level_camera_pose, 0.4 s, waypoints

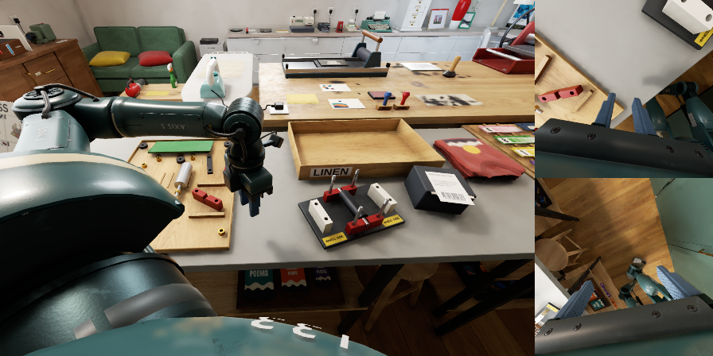R 463 234 -105, -1 100 -1, -16 -1 -99, 110. L -40 386 335, -1 100 0, 56 1 -83, 30. Base. Head 41 42. Camera 1328, 0 67 74, 100 0 0
R616559224499600499484499401110 L490596334499600500556501417030 B500500500 E500500

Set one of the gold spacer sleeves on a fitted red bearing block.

L473604332498600501506501400030
